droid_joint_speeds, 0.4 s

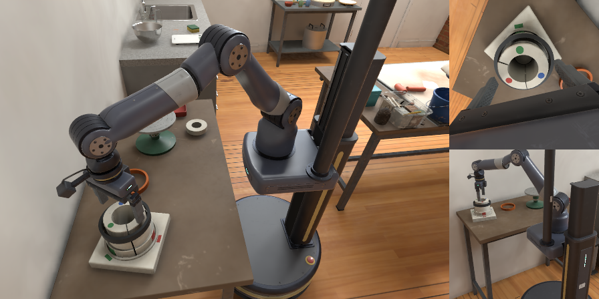R joints -33 51 50 0 79 158, 549 325 157, -1 0 -100, 82 -57 -1, 109. Torso joints 514. Base. Camera 357 750 700, -11 -75 -65, -99 12 3

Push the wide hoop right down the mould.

[0.24, 0.18, -0.47, 0.00, 0.27, -0.24, 0.54, 0.001, 0.000, 0.000, 0.000]
